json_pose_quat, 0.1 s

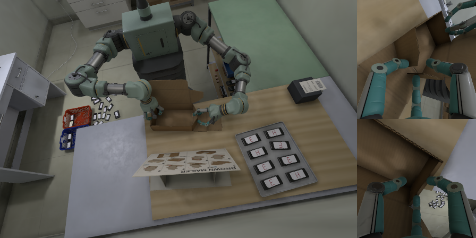R 449 -81 947, 0 -1 -100, -25 -97 1, 50, tips 0 -33 146, 29 17 147, -28 17 147. L 510 163 905, -21 -82 -53, -13 -51 85, 40, tips 0 31 144, 23 -14 144, -22 -13 143. Base. Camera 926 90 1785, -44 -4 -90, 17 98 -13
{"right": {"position": [0.449, -0.081, 0.947], "rotation": [0.005, 0.992, -0.128, 0.000], "gripper": 0.050, "thumb": [0.000, -0.033, 0.146], "index": [0.029, 0.017, 0.147], "middle": [-0.028, 0.017, 0.147]}, "left": {"position": [0.510, 0.163, 0.905], "rotation": [0.482, 0.867, -0.110, -0.061], "gripper": 0.040, "thumb": [0.000, 0.031, 0.144], "index": [0.023, -0.014, 0.144], "middle": [-0.022, -0.013, 0.143]}, "base": [0.000, 0.000, 0.000]}

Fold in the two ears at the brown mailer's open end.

{"right": {"position": [0.449, -0.081, 0.936], "rotation": [0.001, 0.992, -0.128, 0.001], "gripper": 0.053, "middle": [-0.030, 0.016, 0.149]}, "left": {"position": [0.510, 0.162, 0.904], "rotation": [0.482, 0.867, -0.110, -0.062], "gripper": 0.107, "thumb": [0.000, 0.051, 0.147], "index": [0.060, -0.034, 0.144], "middle": [-0.059, -0.034, 0.145]}}
